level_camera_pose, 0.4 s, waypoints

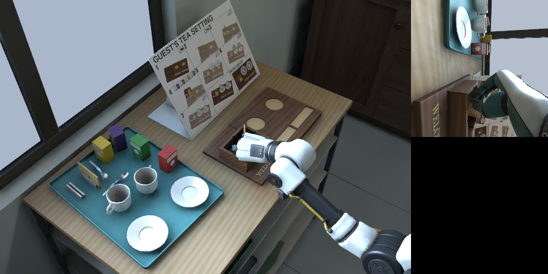R 105 982 878, -5 67 74, -99 -11 4, 0, tips 15 39 125, 24 54 126, 7 55 126, -10 43 56, -22 42 51. Base. Camera 1061, -1 72 69, 100 1 0
R526746469495567574401489504000t500500500i500500500m500500500r500500500l500500500 B500500500

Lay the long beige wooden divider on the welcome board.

R526745469495567574401489504017t500489499i500513500m500511499r500499502l501499501
